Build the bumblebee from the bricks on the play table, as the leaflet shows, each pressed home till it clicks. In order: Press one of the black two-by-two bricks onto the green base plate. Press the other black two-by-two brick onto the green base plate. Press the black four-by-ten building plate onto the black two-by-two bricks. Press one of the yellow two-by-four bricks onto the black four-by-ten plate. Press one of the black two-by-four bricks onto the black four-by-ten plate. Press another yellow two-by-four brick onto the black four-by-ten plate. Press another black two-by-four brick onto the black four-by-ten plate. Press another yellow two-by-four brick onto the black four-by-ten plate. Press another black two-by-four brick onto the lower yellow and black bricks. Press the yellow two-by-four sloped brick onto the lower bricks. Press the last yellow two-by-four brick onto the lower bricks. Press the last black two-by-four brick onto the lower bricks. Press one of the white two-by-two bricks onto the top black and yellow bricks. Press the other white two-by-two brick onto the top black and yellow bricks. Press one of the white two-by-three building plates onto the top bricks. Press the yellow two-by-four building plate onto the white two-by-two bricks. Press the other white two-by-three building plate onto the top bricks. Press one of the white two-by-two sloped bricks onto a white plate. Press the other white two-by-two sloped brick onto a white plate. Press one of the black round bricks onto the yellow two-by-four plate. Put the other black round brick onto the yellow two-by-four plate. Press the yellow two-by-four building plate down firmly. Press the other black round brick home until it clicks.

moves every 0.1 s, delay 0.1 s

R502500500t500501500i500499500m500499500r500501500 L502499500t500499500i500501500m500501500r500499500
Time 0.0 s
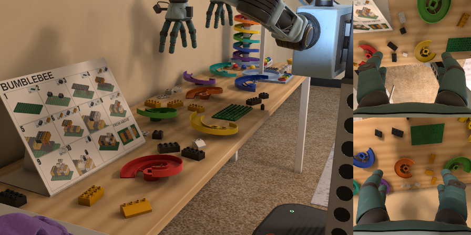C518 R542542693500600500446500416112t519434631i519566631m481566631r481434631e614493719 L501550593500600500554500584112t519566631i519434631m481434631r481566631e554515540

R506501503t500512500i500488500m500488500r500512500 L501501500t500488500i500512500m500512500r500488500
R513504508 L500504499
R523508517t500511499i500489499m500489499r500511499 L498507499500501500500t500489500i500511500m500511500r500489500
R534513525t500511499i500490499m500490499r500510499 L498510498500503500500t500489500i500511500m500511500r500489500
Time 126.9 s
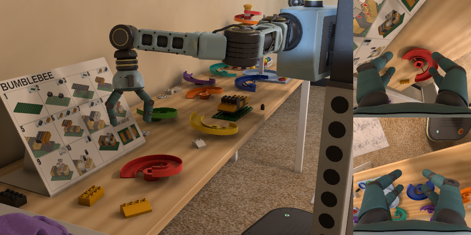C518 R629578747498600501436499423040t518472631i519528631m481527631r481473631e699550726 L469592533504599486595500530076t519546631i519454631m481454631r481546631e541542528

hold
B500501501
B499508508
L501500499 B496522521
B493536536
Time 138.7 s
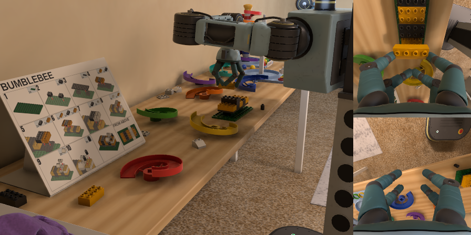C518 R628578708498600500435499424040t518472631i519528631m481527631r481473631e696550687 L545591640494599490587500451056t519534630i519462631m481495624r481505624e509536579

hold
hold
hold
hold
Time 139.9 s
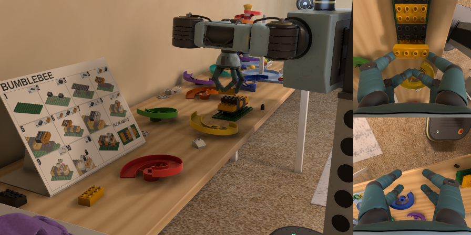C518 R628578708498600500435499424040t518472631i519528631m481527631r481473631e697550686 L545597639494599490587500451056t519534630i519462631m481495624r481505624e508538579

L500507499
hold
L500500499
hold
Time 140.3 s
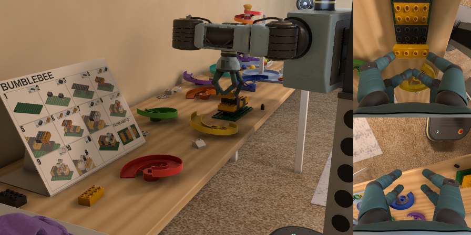C518 R628578708498600500435499424040t518472631i519528631m481527631r481473631e697550686 L545600639494599490587500451056t519534630i519462631m481495624r481505624e508540579

Lt500461485m500523483r500477483
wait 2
L500503498
L500506497501500500500
L500510497
L500512497501500501500
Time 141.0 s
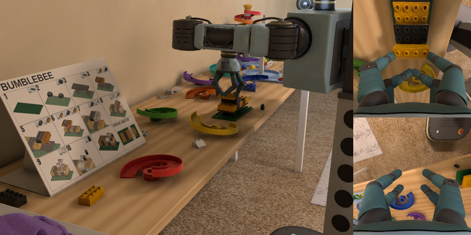C518 R628578708498600500435499424040t518472631i519528631m481527631r481473631e697550686 L545601639494599490587500452056t519534630i519462631m481495624r481505624e508540579

L501513499
L502511501501500500500
L502508501
L500506500
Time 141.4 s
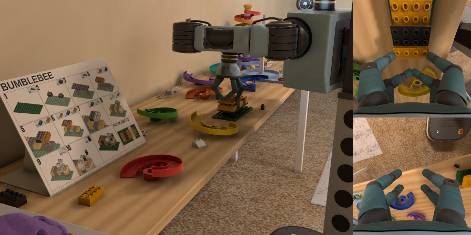C518 R628578708498600500435499424040t518472631i519528631m481527631r481473631e697550686 L545606639494599491587501451056t519534630i519462631m481495624r481505624e508542579

hold
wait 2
L500504499
L500506498
L500508498
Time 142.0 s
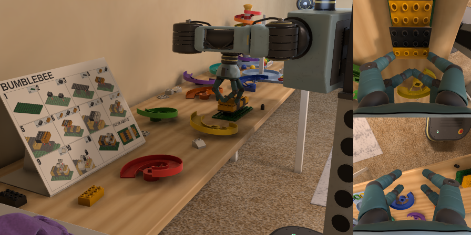C518 R628578708498600500435499424040t518472631i519528631m481527631r481473631e697550686 L545607639494599492587501451056t519534630i519462631m481495624r481505624e508543579

L499510498
L499512498
L499514497
L499516497
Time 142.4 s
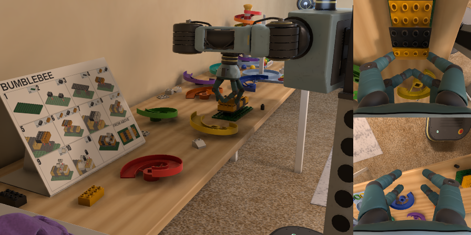C518 R628578708498600501435499424040t518472631i519528631m481527631r481473631e697550686 L545607639494600493587502452056t519534630i519462631m481495624r481505624e508543579

L498518497
hold
hold
L499506499
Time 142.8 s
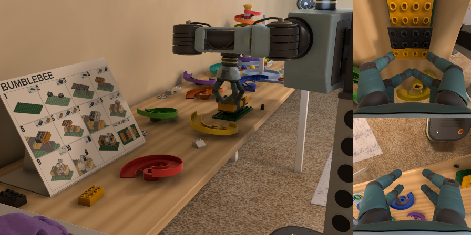C518 R629578708498600501435499424040t518472631i519528631m481527631r481473631e697550686 L545608639494600494587502452056t519533630i519461631m481495624r481505624e508544578

L499499500t500470490i500548482m500518488r500482488
L499498500t500489498i500518498m500506497r500493497
Lt500501500i500499500m500499500r500501500
Lt500503500i500497500m500497500r500503500
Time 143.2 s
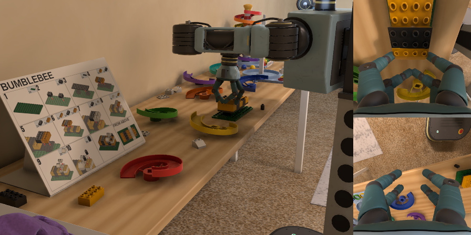C518 R628578708498600500435499424040t518472631i519528631m481527631r481473631e697550686 L545608639494600492587501452057t519533630i519460631m481495624r481505624e508544579

Lt500504500i500495500m500496500r500505500
Lt500514501i500487500m500472505r500528505
Lt500511501i500488500m500469506r500531506
Lt500504501i500495500m500473505r500527505
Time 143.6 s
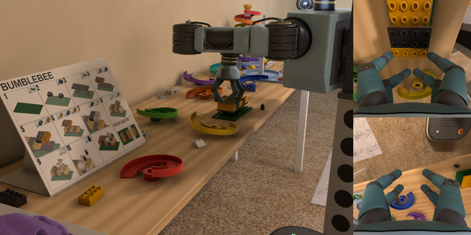C518 R628578708498600501435499424040t518472631i519528631m481527631r481473631e697550686 L545608639494599491587501452070t519540630i519454631m481486626r481514626e508543579

Lt500498500i500504500m500484502r500516502
Lt500497500i500508500
L500498499i500508500m500495500r500504500
L500492499
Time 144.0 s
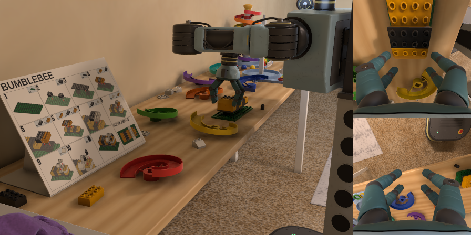C518 R628578708498600500435499424040t518472631i519528631m481527631r481473631e697550686 L545608639494599491587501452079t519544631i519450631m481460631r481540631e508543579

L500485499
L500476498500499500500r500501500
L499469497500497500500t500493500i500506500m500506500r500494500
L495460491500492500500t500487500i500512500m500512500r500488500
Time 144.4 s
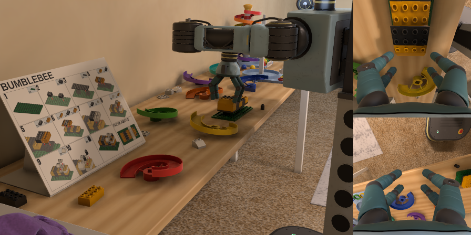C518 R628578708498600500435499424040t518472631i519528631m481527631r481473631e697550686 L545604639494599491588501452072t519543631i519456631m481457631r481542631e508541579

L489454482499487500500t500488500i500512500m500512500r500488500
L479457468499478500500t500495500i500511500m500506500r500495500
L471466455499470500500t500496500i500505500m500505500r500495500
L467477449499463500500i500503500
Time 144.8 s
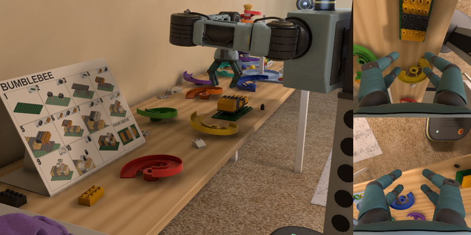C518 R628578708498600500435499424040t518472631i519528631m481527631r481473631e697550686 L543590635495599491592501462049t519532631i519466631m481467631r481532631e506535573

L468486449498459500500t500490498i500514497m500516497r500484497
L470491453498458500500t500496500i500506499m500506499r500494499e495498443
L471495455498457500500t500501500i500499500m500499500r500502500e500498446
L472497456498457500500t500504501m500494501
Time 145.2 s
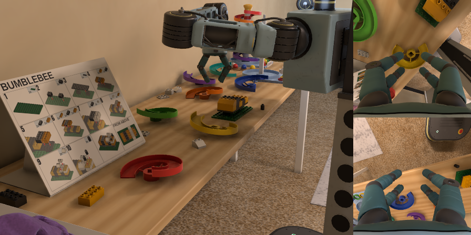C518 R628578708498600500435499424040t518472631i519528631m481527631r481473631e697550686 L530581616501599489599500512031t519524630i519477630m481478630r481522630e502533551

L472497456498457499500
L472498456498458499500
L472499457498458499500
L473500457498457499500
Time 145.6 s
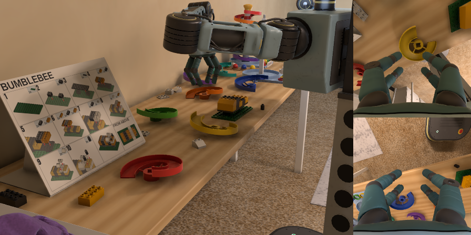C518 R628578708498600500435499424040t518472631i519528631m481527631r481473631e697550686 L521580601508599490580500560040t519528631i519472631m481472631r481528631e505534531

L473501457499457499500
L473501456499457499500
L473501456499458500500
L473501456499458500500
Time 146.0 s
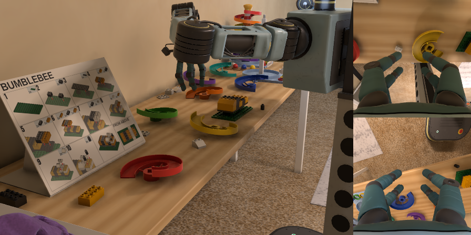C518 R628578708498600500435499424040t518472631i519528631m481527631r481473631e697550686 L511580586514599495538499592040t519528631i519472631m481472631r481528631e512537514

L473501457499458499500
L473502457499458499500
L473502457499458499500
L473502457499458500500e529507476
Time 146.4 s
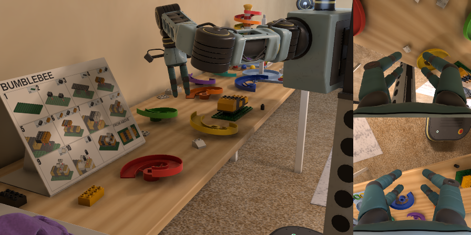C518 R628578708498600500435499424040t518472631i519528631m481527631r481473631e697550686 L502581571516599503487500599040t519528631i519472631m481472631r481528631e523540500

L473502457500458500500e527508479
L474502457500458500500e526508483
L474502457500458500500e523505485
L474503457500458500500e522505487
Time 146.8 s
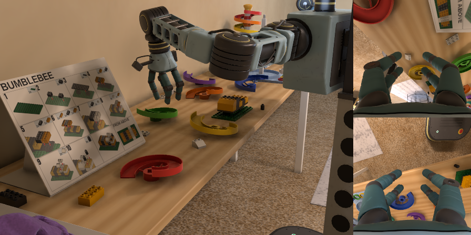C518 R628578708498600500435499424040t518472631i519528631m481527631r481473631e697551686 L492581555513599511439500579040t519528631i519472631m481472631r481528631e533543492

L474504457500458500500
L474503458500458500500
L474503458500458500500
L474503458500458500500
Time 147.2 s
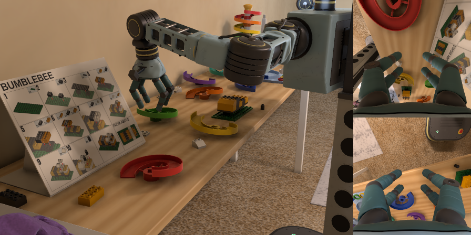C518 R628578708498600501435499424040t518472631i519528631m481527631r481473631e697550686 L483583540507598517407500538040t519528631i519472631m481472631r481528631e540544488

L474504458500458501500e509502496
L474504458500458501500e507503497
L474504459500458501500e505503498
L474504459500458501500e503501499
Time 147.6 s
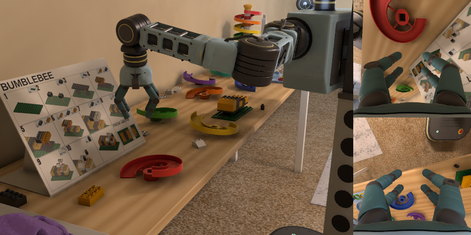C518 R628578708498600501435499424040t518472631i519528631m481527631r481473631e697550686 L474584527499598519400500493040t519528631i519472631m481472631r481529631e544544487

L473505458500458501500
L472506456500458501500
L470508453500459502500
L467511449499462502500
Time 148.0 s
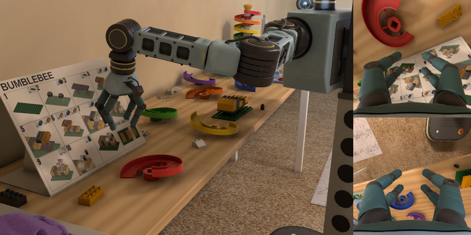C518 R628578708498600501435499424040t518472631i519528631m481527631r481473631e697550686 L463586509488598516421501438040t519528631i519472631m481472631r481529631e544544487

L465515447499466502500e480499510
L467521451499473501500e476500513
L473527459499481501500
L482531472499489501500
